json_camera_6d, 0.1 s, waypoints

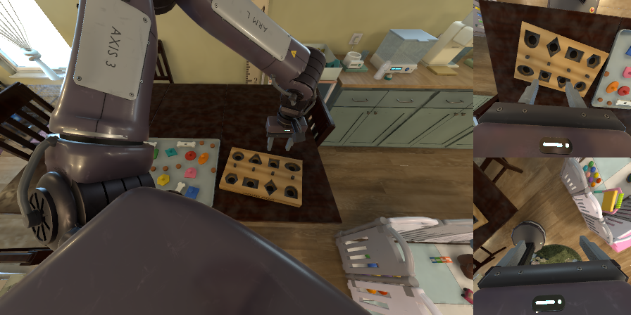R 549 207 304, 0 57 82, 82 47 -33, 110. L 149 -38 559, 0 58 82, -100 -1 1, 54. Base. Head 35 55. Camera 670, 0 -57 -82
{"right": {"position": [0.549, 0.207, 0.304], "rotation": [0.569, -0.675, 0.470, 0.822, 0.467, -0.325], "gripper": 0.110}, "left": {"position": [0.149, -0.038, 0.559], "rotation": [-0.019, 0.817, -0.576, -1.000, -0.014, 0.014], "gripper": 0.054}, "base": [0.000, 0.000, 0.000], "head": [0.605, 0.960]}

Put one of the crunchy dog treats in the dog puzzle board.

{"right": {"position": [0.548, 0.206, 0.304], "rotation": [0.569, -0.675, 0.469, 0.822, 0.466, -0.327], "gripper": 0.110}, "left": {"position": [0.113, -0.048, 0.586], "rotation": [0.146, 0.813, -0.564, -0.989, 0.122, -0.081], "gripper": 0.036}, "base": [0.000, 0.000, 0.000], "head": [0.603, 0.960]}
